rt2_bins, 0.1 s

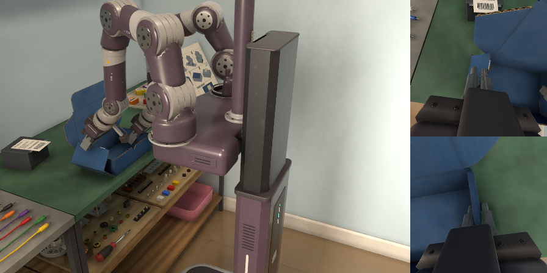R 450 -140 28, 61 -3 -79, 1 -100 4, 15. L 448 115 123, 63 3 -78, 4 -100 0, 9. Base. Camera -429 987 731, 39 -81 -44, -90 -44 0

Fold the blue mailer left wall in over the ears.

0 128 128 128 128 128 128 222 129 121 121 127 128 129 143 128 128 128
